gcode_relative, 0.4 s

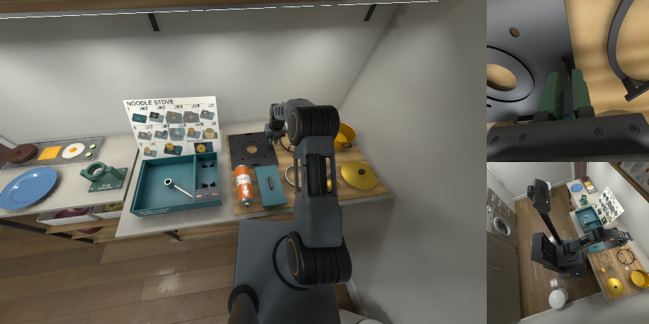R 603 55 67, -1 -1 -100, 21 -98 0, 14. Base. Camera 12 172 715, 57 4 -82, 7 -100 0

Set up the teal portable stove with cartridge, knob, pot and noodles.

G91 G1 X-1.2 Y1.1 Z-6.0
